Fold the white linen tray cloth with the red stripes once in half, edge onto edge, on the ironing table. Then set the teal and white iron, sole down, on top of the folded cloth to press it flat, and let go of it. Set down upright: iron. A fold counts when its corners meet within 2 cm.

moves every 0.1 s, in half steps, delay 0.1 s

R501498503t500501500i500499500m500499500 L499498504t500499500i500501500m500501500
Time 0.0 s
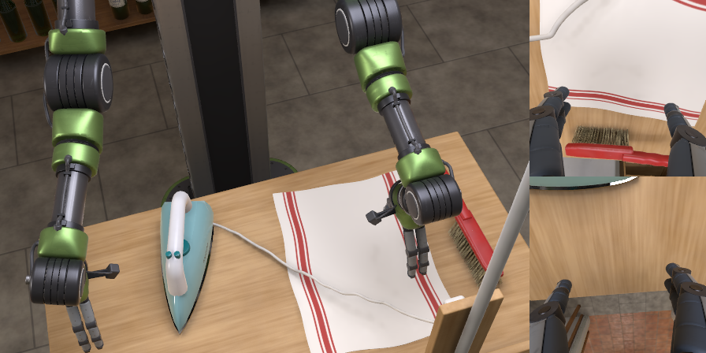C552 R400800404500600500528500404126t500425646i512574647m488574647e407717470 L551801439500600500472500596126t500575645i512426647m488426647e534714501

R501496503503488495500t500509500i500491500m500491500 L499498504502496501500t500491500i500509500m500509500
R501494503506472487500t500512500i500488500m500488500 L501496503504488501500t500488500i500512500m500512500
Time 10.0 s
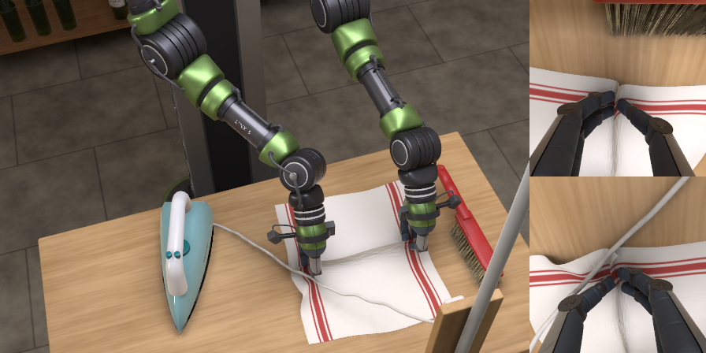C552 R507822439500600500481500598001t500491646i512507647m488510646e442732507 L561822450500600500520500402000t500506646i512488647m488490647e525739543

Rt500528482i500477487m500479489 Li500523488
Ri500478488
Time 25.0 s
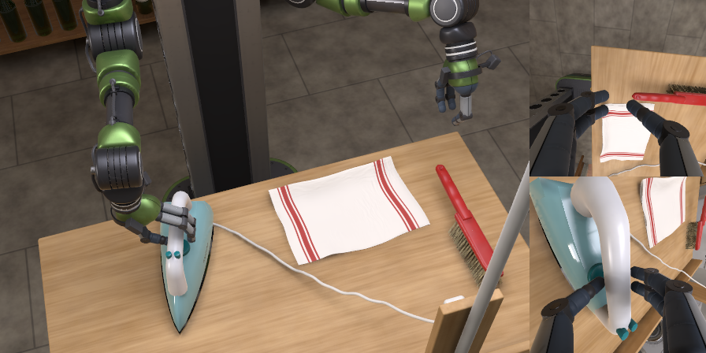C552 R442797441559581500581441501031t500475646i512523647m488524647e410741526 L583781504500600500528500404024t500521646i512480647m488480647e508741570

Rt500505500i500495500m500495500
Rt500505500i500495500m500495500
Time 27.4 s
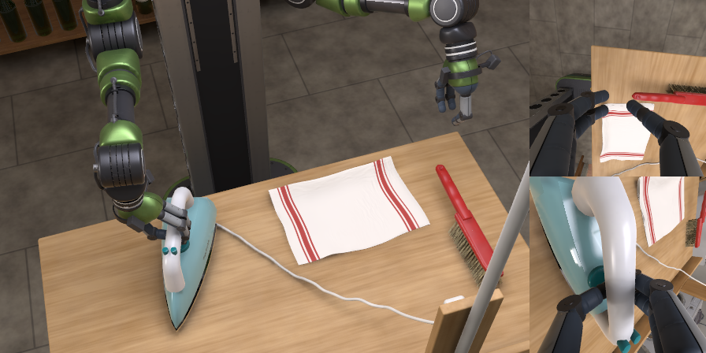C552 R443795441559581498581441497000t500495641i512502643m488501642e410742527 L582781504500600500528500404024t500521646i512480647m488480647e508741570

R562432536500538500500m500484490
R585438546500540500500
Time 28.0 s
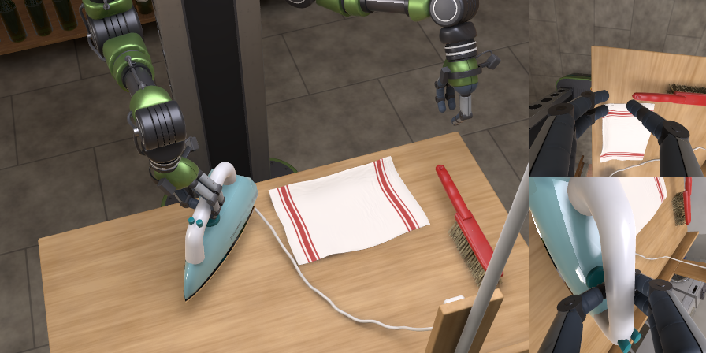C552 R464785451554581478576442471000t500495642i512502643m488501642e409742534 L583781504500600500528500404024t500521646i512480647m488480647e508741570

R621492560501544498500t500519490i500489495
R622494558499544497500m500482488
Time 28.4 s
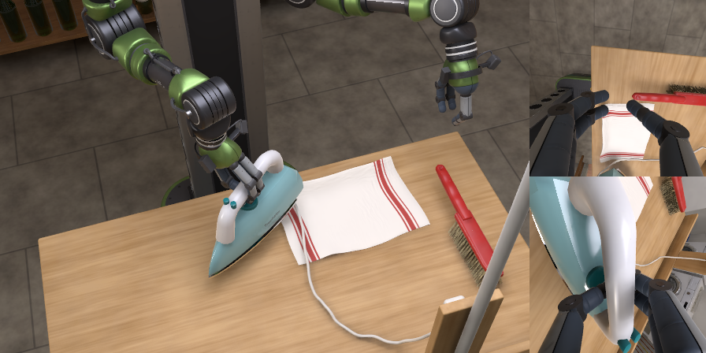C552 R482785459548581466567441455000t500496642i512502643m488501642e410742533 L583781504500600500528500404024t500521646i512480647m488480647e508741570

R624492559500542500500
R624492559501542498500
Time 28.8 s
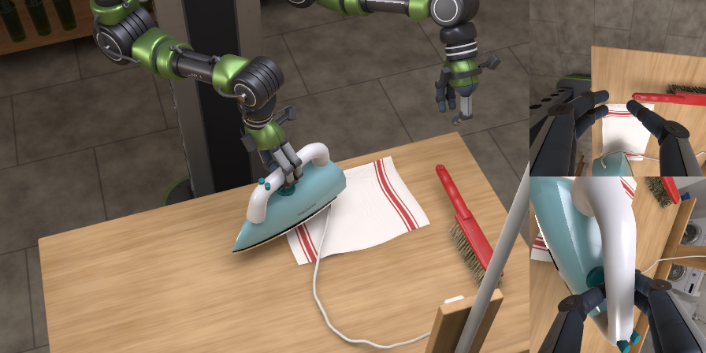C552 R499785466541581457557441443000t500495642i512502644m488500642e415742530 L583781504500600500528500404024t500521646i512480647m488480647e508741570

R621498560501544498500t500519490m500481486
R615502558501544498500m500480486
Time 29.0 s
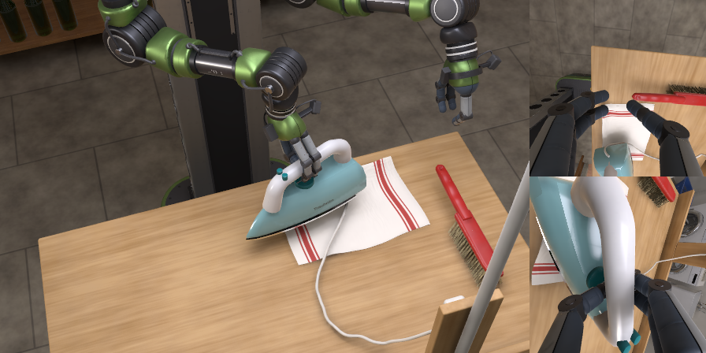C552 R508785470536581453550441437000t500495642i512502644m488500642e420741527 L583781504500600500528500404024t500521646i512480647m488480647e508741570

R606506553501542498500
R591510547500540500500
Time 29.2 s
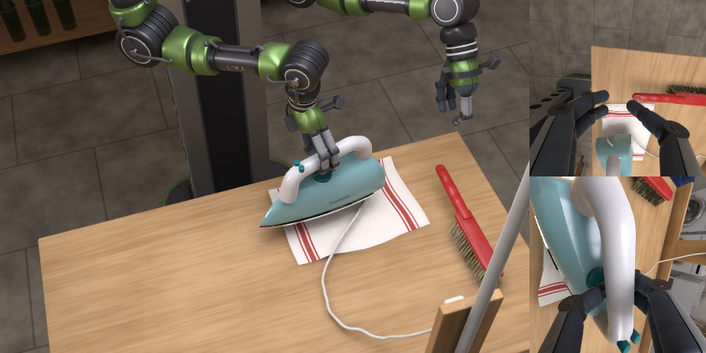C552 R517786474530580449542441431000t500495642i512502644m488500642e427740526 L583781504500600500528500404024t500521646i512480647m488480647e508741570

R573512538500536500500m500480486
R552510529500528500500
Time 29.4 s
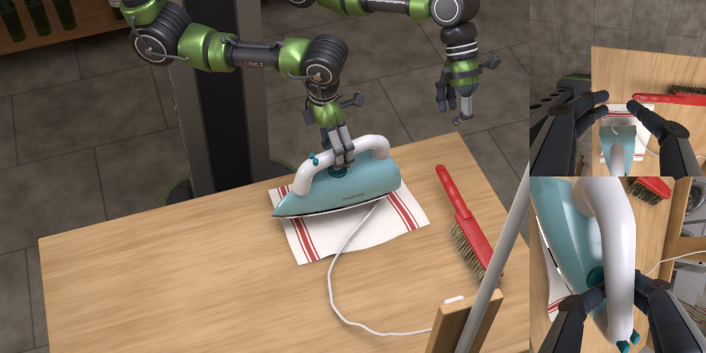C552 R524788477525580446535440427000t500495642i512502644m488500642e434738525 L583781504500600500528500404024t500521646i512480647m488480647e508741570

R535506520501520498500t500519490m500480485
hold
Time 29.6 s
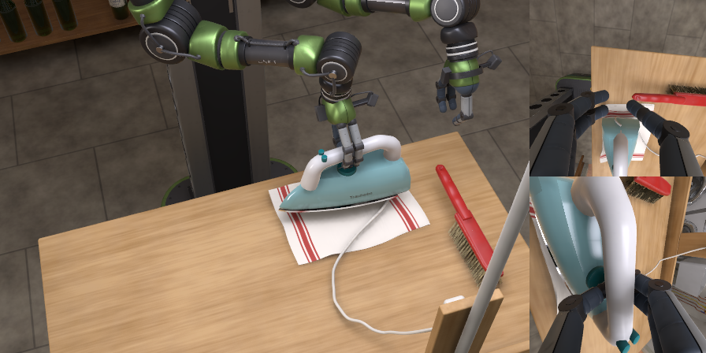C552 R529789479520580444529440425000t500495643i512502644m488500642e439736524 L583781504500600500528500404024t500521646i512480647m488480647e508741570

Rm500479485
hold
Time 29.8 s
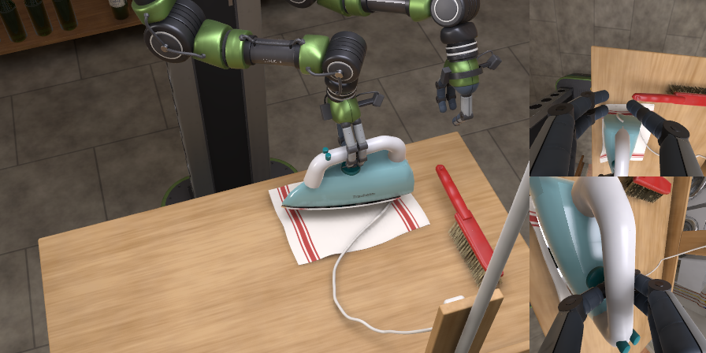C552 R530790480519580444526440424000t500495643i512502644m488500641e441736524 L583781504500600500528500404024t500521646i512480647m488480647e508741570

Ri500490495
Rm500479484
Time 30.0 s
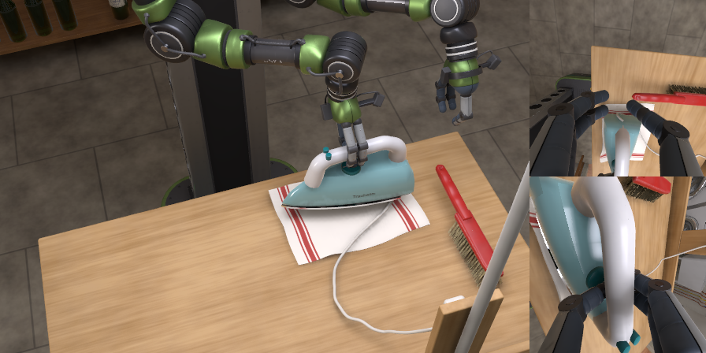C552 R530790480519580444526440424000t500495643i512502644m488500641e442736524 L583781504500600500528500404024t500521646i512480647m488480647e508741570

hold
R498494503
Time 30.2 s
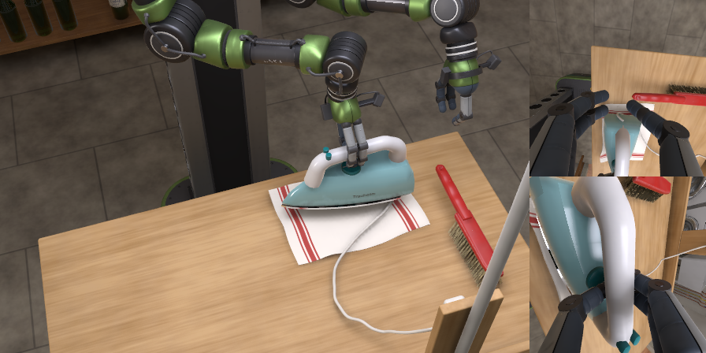C552 R530790480519580444526440424000t500495643i512502644m488500641e442736524 L583781504500600500528500404024t500521646i512480647m488480647e508741570

R499506502502500501500t500518491
R499520502
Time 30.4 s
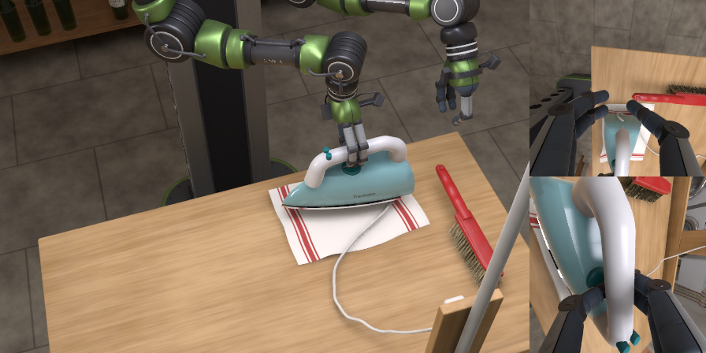C552 R530790480519580444526440424000t500495643i512502644m488500641e442736524 L583781504500600500528500404024t500521646i512480647m488480647e508741570

R498534499i500490496m500479484
R498540499
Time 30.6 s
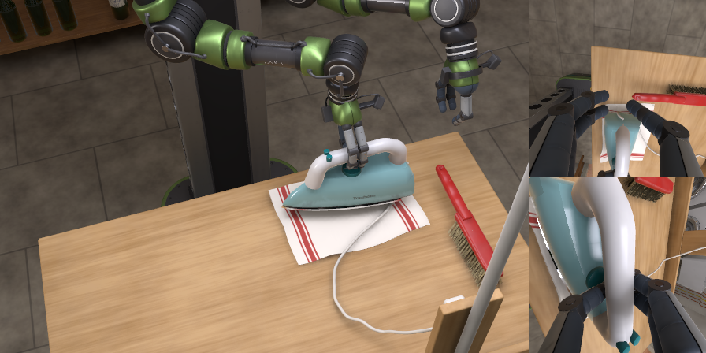C552 R531792480519581444526441424000t500495643i512502644m488499641e442735524 L583781504500600500528500404024t500521646i512480647m488480647e508741570

R498536499
R498530499t500514493i500492496m500483488
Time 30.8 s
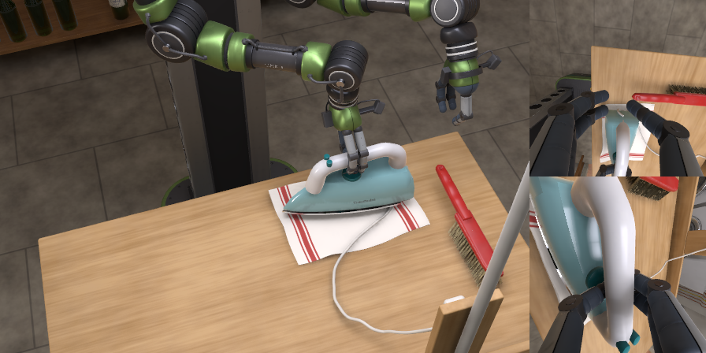C552 R531796480519581444526441424000t500495643i512501644m488499641e442735523 L583781504500600500528500404024t500521646i512480647m488480647e508741570

R497516501t500505498i500497499m500494497
Rt500499500i500501500m500501500
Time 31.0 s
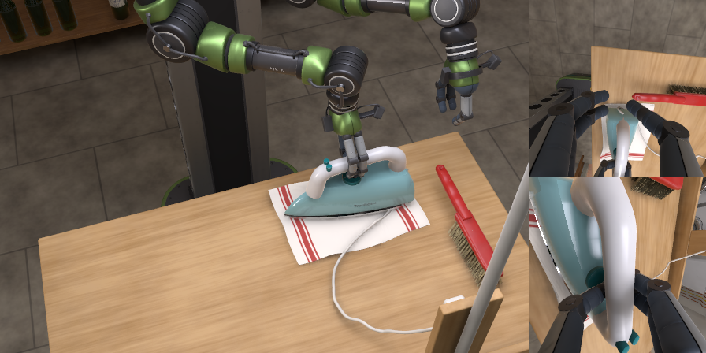C552 R531799479519581444526441424000t500495643i512501644m488499641e443735523 L583781504500600500528500404024t500521646i512480647m488480647e508741570

R495498504502500501500t500498500i500503500m500502500
R495496504t500497500i500504500m500503500
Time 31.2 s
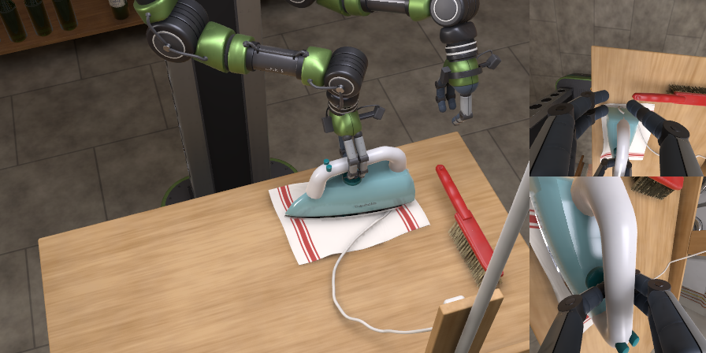C552 R531799479519581444526441424000t500494643i512502645m488501642e443735523 L583781504500600500528500404024t500521646i512480647m488480647e508741570

R495494504t500496500i500505500m500504500
R495494504t500484501i500516501m500515502
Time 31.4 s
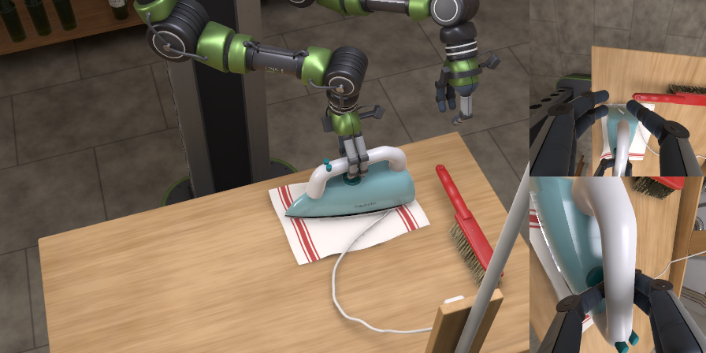C552 R531798480519581444526441423000t500492643i512504645m488502642e443735523 L583781504500600500528500404024t500521646i512480647m488480647e508741570

R495494504t500472501i500524502m500525504
R496494507t500478502i500522502m500523504
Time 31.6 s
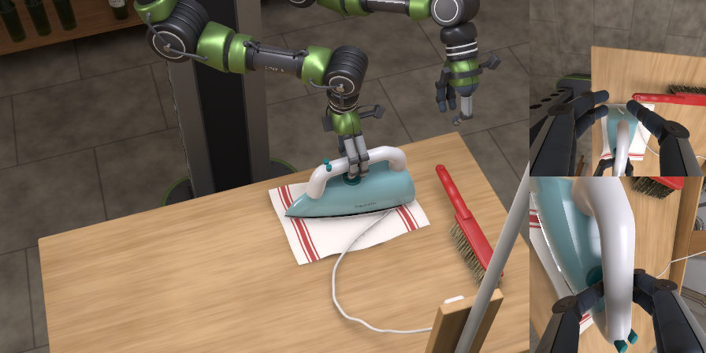C552 R531798480519581444526441423009t500484644i512511645m488509643e443735523 L583781504500600500528500404024t500521646i512480647m488480647e508741570

R496492507t500488501i500515501m500517503
R495492508t500494501
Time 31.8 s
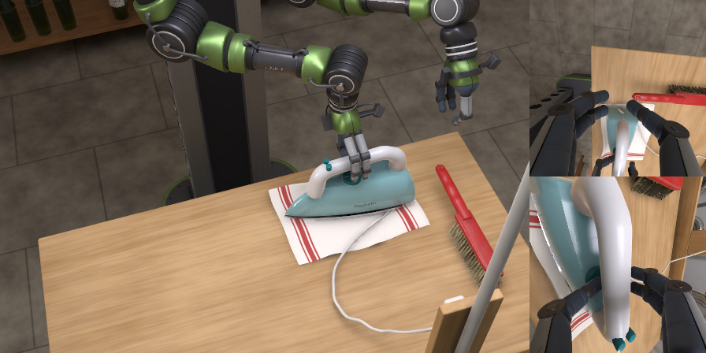C552 R531797480519581444526441423036t500472644i512526647m488525646e443735523 L583781504500600500528500404024t500521646i512480647m488480647e508741570

R493490510t500495501
R493490510t500495501m500502500
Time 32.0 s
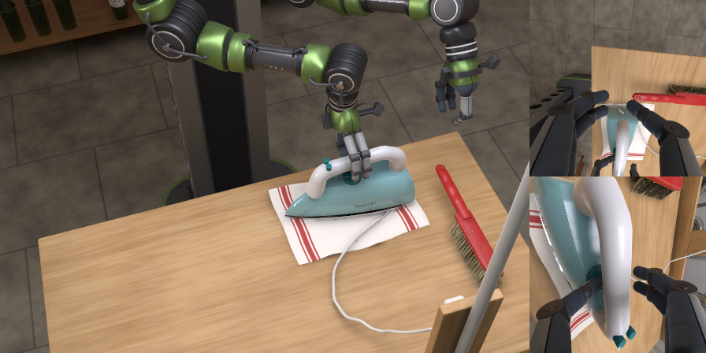C552 R531797480519581445526442423043t500469645i512530647m488529647e443735523 L583781504500600500528500404024t500521646i512480647m488480647e508741570

R495490508
R496490507t500500501
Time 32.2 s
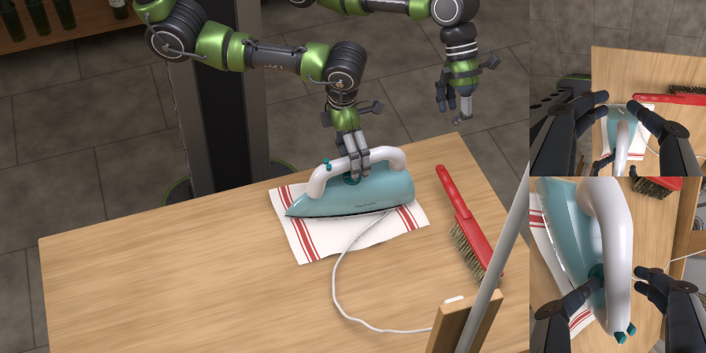C552 R530796481518581445526442423047t500466645i512530647m488530647e442735524 L583781504500600500528500404024t500521646i512480647m488480647e508741570

Rt500502500
hold
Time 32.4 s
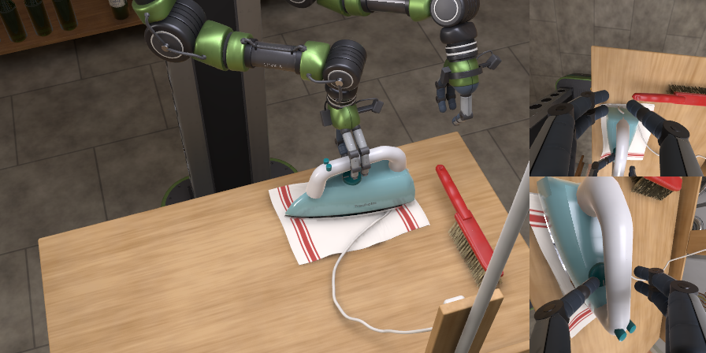C552 R530795481518581445526442423047t500466646i512531647m488531647e442735524 L583781504500600500528500404024t500521646i512480647m488480647e508741570

hold
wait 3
R497498501
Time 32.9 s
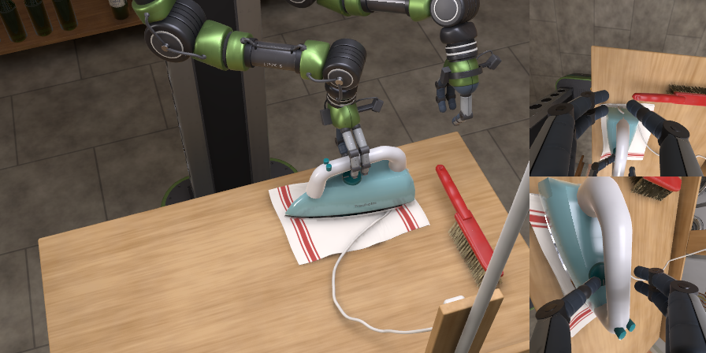C552 R530795482518581445526442423046t500468646i512531647m488531647e442735524 L583781504500600500528500404024t500521646i512480647m488480647e508741570

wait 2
R495492504
R493484510t500496500i500504500m500504500
R491468521t500493500i500507500m500507500
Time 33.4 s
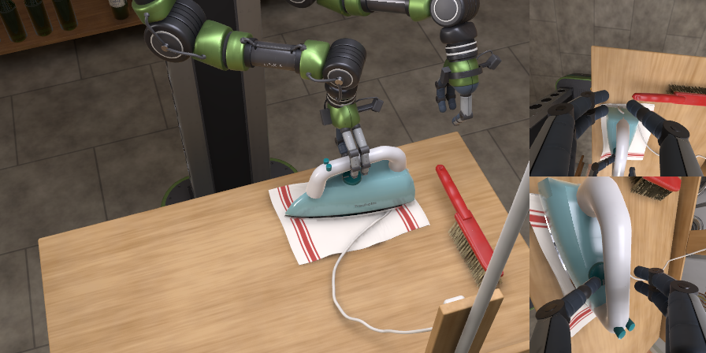C552 R530795482518581445526442423047t500467646i512531647m488531647e441736524 L583781504500600500528500404024t500521646i512480647m488480647e508741570

R488452530i500507500m500507500
R485436538497502498500
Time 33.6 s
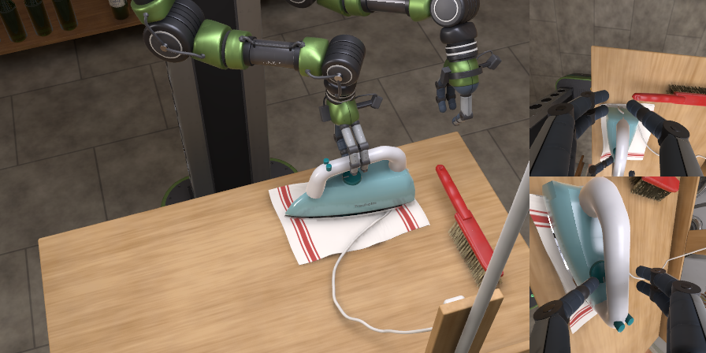C552 R530793483519581445526442423054t500463646i512535647m488535647e441736524 L583781504500600500528500404024t500521646i512480647m488480647e508741570

R483424544492502497500
R483416544486500496500
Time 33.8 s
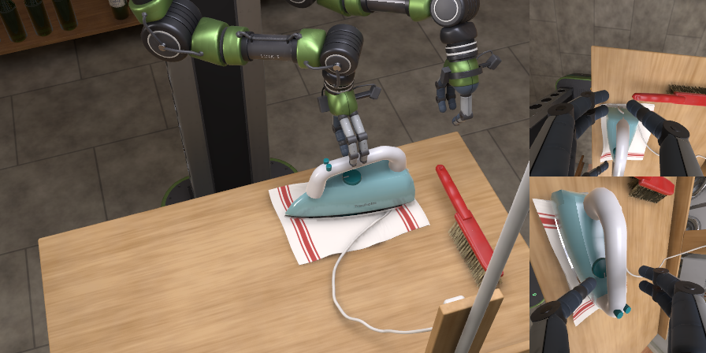C552 R528788486519581444526441423059t500461646i512537647m488537647e440736525 L583781504500600500528500404024t500521646i512480647m488480647e508741570

R484412542484500495500
R485416538484500495500
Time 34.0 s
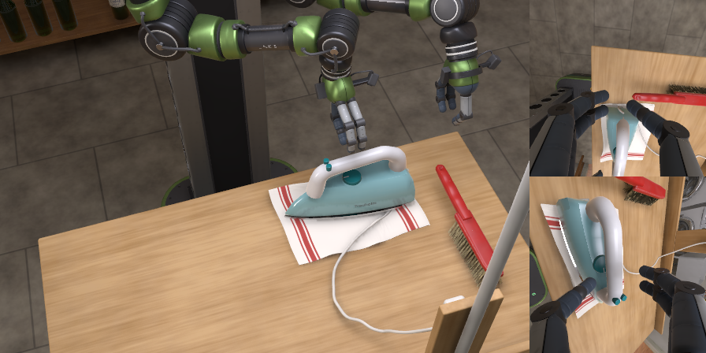C552 R528782489520579441525438426059t500461646i512538647m488538647e438737527 L583781504500600500528500404024t500521646i512480647m488480647e508741570

R486422532484500495500
R489438524488500497500
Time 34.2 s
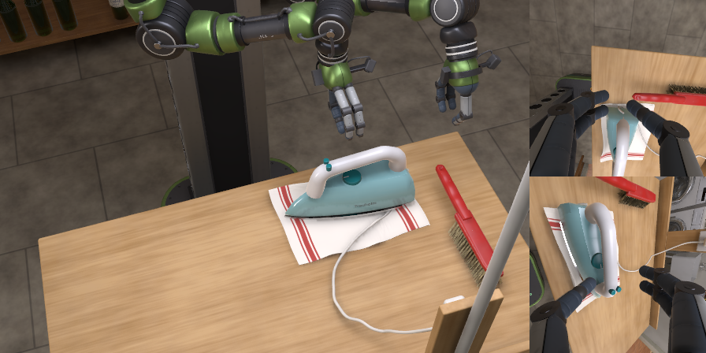C552 R527775492521576438524435428059t500461646i512538647m488538647e436738529 L583781504500600500528500404024t500521646i512480647m488480647e508741570

R492456516
R496474509494500498500
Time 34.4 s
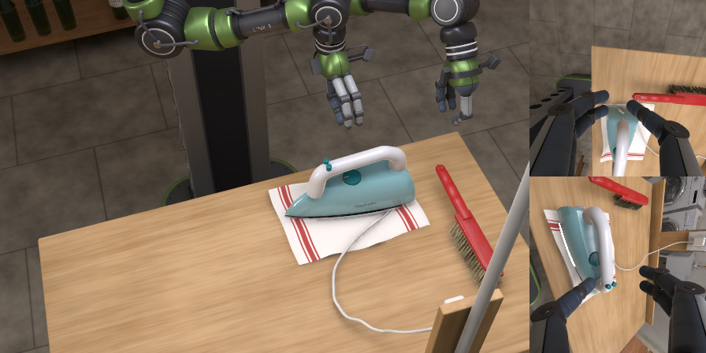C552 R526770494522573436524432431060t500461646i512538647m488538647e435738530 L583781504500600500528500404024t500521646i512480647m488480647e508741570

R497486505
hold
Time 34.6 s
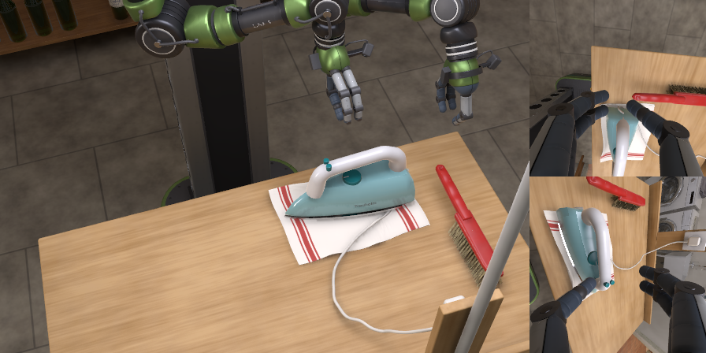C552 R526768494522572435524431431060t500461646i512538647m488538647e435738530 L583781504500600500528500404024t500521646i512480647m488480647e508741570

hold
hold
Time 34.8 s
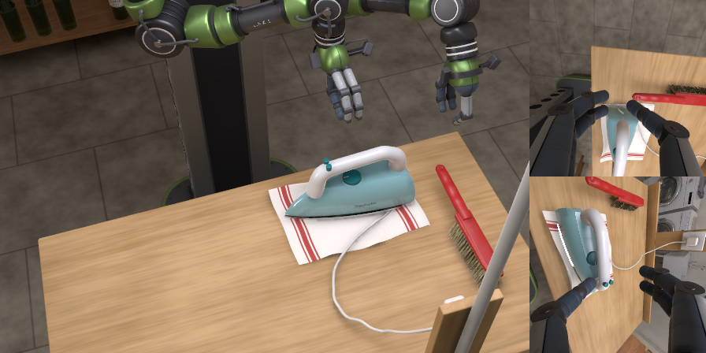C552 R526768494522572434523431432060t500461646i512538647m488538647e435738530 L583781504500600500528500404024t500521646i512480647m488480647e508741570

hold
hold
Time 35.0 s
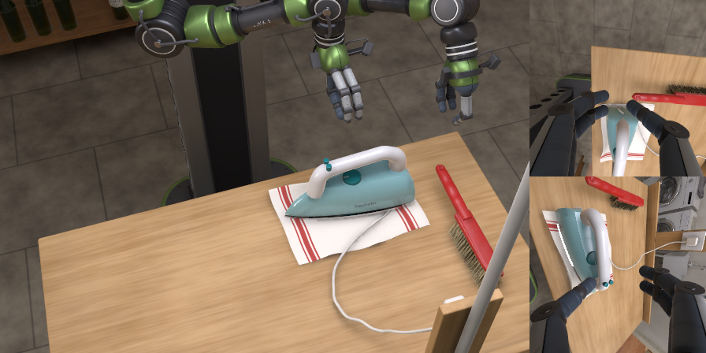C552 R526768494522572434523431432060t500461646i512538647m488538647e435738530 L583781504500600500528500404024t500521646i512480647m488480647e508741570

hold
hold
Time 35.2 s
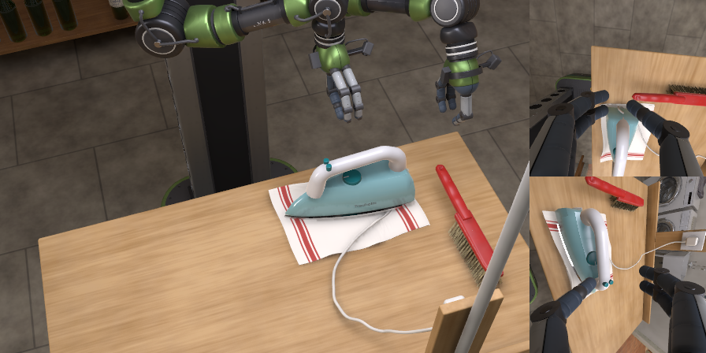C552 R526768494522572434523431432060t500461646i512538647m488538647e435738530 L583781504500600500528500404024t500521646i512480647m488480647e508741570

hold
hold
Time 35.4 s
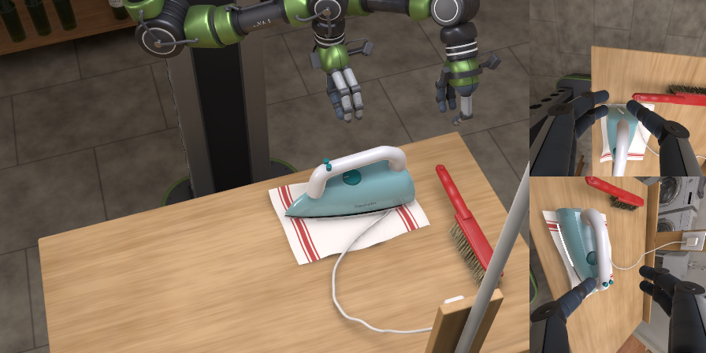C552 R526768494522572434523431432060t500461646i512538647m488538647e435738530 L583781504500600500528500404024t500521646i512480647m488480647e508741570

done
